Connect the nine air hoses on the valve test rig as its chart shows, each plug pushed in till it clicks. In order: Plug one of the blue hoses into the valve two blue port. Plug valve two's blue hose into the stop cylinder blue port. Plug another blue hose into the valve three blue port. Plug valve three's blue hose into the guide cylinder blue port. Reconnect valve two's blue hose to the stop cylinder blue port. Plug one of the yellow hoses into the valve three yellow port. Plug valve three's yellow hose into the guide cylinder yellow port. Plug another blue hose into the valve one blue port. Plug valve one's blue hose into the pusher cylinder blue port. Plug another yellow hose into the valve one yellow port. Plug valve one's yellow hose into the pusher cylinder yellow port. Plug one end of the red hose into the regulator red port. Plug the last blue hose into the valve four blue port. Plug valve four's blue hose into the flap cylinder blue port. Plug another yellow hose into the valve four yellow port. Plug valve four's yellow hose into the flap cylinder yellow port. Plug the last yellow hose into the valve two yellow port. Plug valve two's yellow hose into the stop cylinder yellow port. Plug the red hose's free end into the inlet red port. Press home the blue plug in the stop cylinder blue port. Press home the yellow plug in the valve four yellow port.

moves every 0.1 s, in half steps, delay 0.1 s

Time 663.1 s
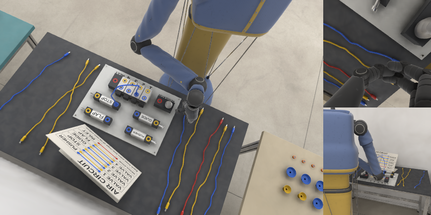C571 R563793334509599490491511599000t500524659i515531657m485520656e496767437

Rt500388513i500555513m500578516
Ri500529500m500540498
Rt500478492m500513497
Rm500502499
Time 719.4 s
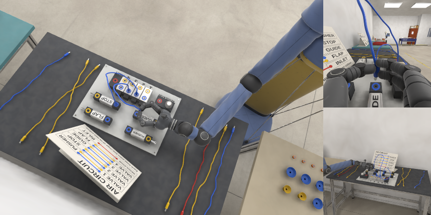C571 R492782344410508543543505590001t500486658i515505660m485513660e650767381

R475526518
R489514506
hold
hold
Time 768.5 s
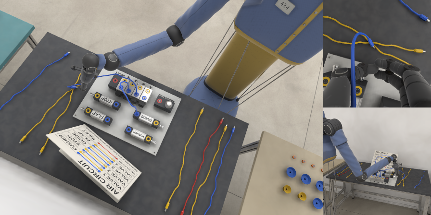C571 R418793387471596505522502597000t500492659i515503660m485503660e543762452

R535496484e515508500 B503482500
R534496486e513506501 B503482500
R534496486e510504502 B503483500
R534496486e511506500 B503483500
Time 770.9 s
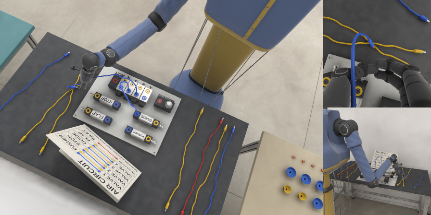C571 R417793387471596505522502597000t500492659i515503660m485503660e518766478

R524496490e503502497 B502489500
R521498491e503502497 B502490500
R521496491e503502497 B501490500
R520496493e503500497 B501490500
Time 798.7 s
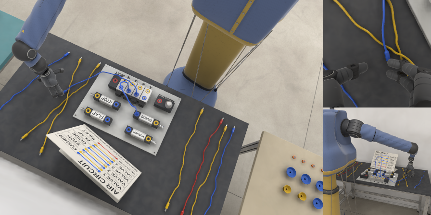C571 R374802382499600500541500409050t500464664i515537667m485537667e423679473

R497498501t500501494
Rt500504495i500497498m500497498
R504498502i500497499m500497499
Rt500501499
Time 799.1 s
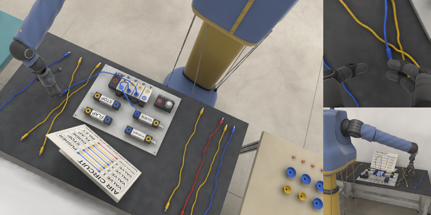C571 R373802383499600500541500409045t500465659i515533660m485533660e423679472

Rt500502500
Rt500498501
R503496499500498500500t500498501
R507496494500490500500t500497505i500503504m500503504
R508498490499482502500t500494509i500508509m500507508
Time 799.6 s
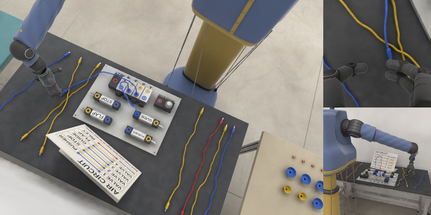C571 R373802383500600500542500409044t500465660i515531660m485531660e423679472

R509498489499476502500t500493509i500507509m500507508
R508498490500476500500i500508508m500508508
R508498490500478500500t500497503
R510498491500478500500t500496502
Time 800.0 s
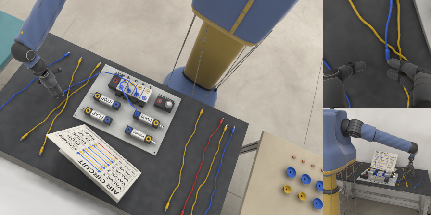C571 R374803380499600499557500418061t500458670i515541671m485541670e423679470

R510498491500478500500t500499500
R508500490500480500500t500501499
R506510496
R504516500t500500501
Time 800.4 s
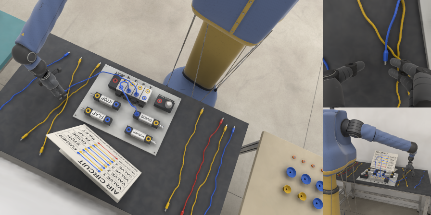C571 R376804378499600499568500427064t500456670i515543672m485542672e424679468

R504516502t500499500
R502512501t500499500
hold
R500500506499502502500
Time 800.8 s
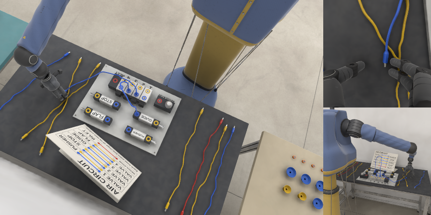C571 R376807378500600500568500427064t500456670i515543672m485542672e424681467

R494496519499512502500
R489496537500520500500
R488496545500524500500
R491496542500524500500
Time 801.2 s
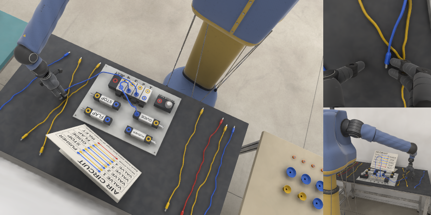C571 R374808383499600500561500421064t500456670i515543672m485542672e424680473

R497496542500526500500
R501496544500526500500
R505496545500524500500e498496530
R506494544500524500500
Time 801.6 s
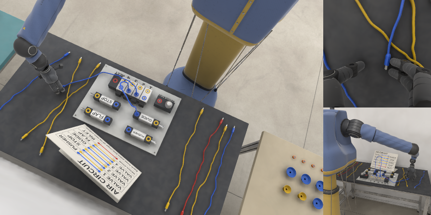C571 R372808392499600500545500411064t500456670i515543672m485542672e424680481

R508496542500524500500
R507498544500526500500
R507496540500524500500
R506496542500524500500
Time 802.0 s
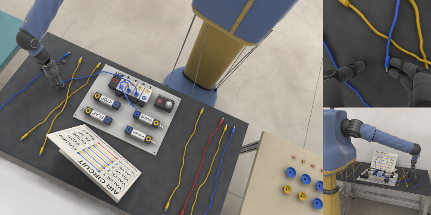C571 R373808401499600500528500404064t500456670i515543672m485542672e424679490

R507496540500524500500
R507496540500526500500
R509496541500526500500
R509496534501520498500
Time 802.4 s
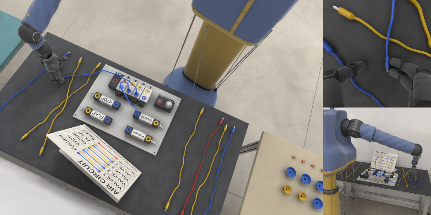C571 R374808409498600500510500401064t500456670i515543672m485542672e424678498

R505492513500512500500
R507490490500504500500t500503497i500494491m500494491
R509484478t500511490i500488488m500488488
R512476477t500510494i500500501m500500501
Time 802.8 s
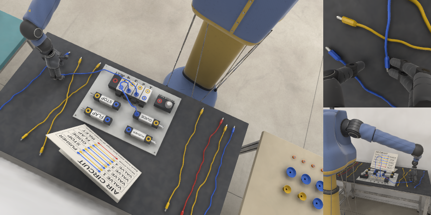C571 R375807411499600500503500400058t500458669i515539667m485538667e424678498

R513470479t500498500i500502501m500503501
R512470481t500498499i500498496m500498496
R507482488t500504495i500496493m500497493
R503496497t500502494i500497495m500497495
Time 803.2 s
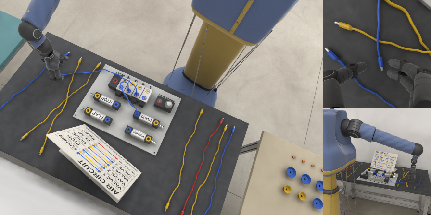C571 R377802407499600500503500400050t500462664i515535663m485535663e424677497

R502502501t500501496i500497498m500497498
Ri500497499
Rt500501500
Rt500502500
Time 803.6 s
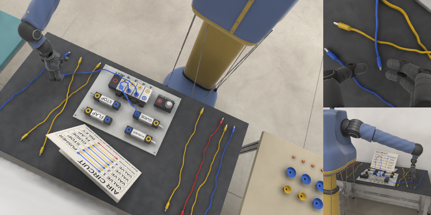C571 R377802406499600500503500400044t500465658i515532660m485532660e424677496

Rt500499502
R504496502t500502500i500499500
R506502500500494500500t500507500i500495500m500495500
R510508498500486500500t500510499
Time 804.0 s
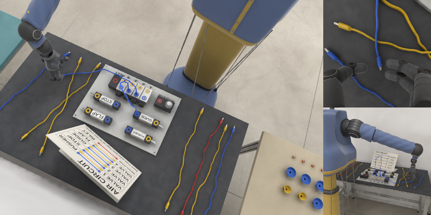C571 R377803406499600500505500400040t500468659i515530660m485530660e424677497

R512512497500480500500t500505500i500495500m500495500
R512514497500478500500t500502500i500495500m500495500
R512514497500478500500t500501500
R512514497500480500500t500502500
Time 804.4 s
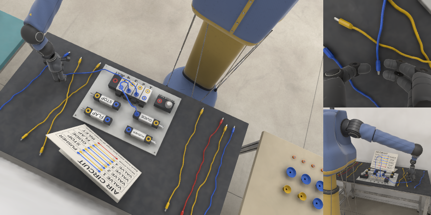C571 R379806406499600500520501402028t500474659i515524660m485524660e424678495

R510514498500486500500t500499500
R506516500t500502498i500497499m500497499
R504514500t500500499i500499500m500500501
R503510499t500503499i500497499m500498499
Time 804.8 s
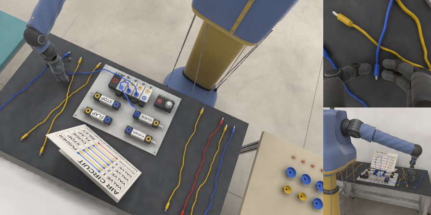C571 R380810405500600500526501403024t500475658i515522660m485522660e425680494

R503506499t500501501i500501500m500501500
R502504501
Rm500501501
hold
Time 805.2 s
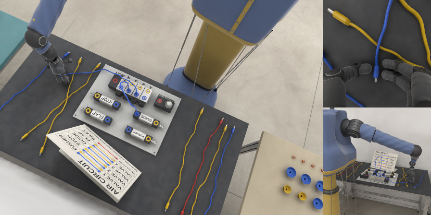C571 R380812405499600500526500403024t500476658i515522660m485522660e425681494

Rt500505500i500496500m500496500
hold
Rt500505500i500496500m500495500
Rt500503500i500496500m500496500
Ri500496501m500496501
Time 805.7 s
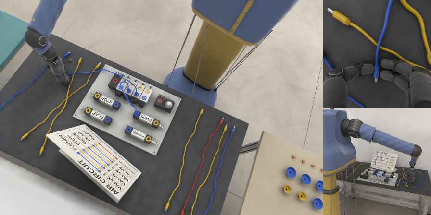C571 R380812405499600500526501403013t500482658i515518660m485517660e425681494

Rt500503500i500496500m500496500
Rt500503500i500495500m500495500
Rt500499500i500495500m500501500
Ri500495500m500501500
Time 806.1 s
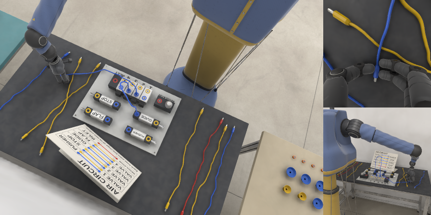C571 R380812405499600500526500403008t500483659i515512660m485514660e425681494

R504498502i500495500
Ri500495500
Ri500495500
Ri500495500
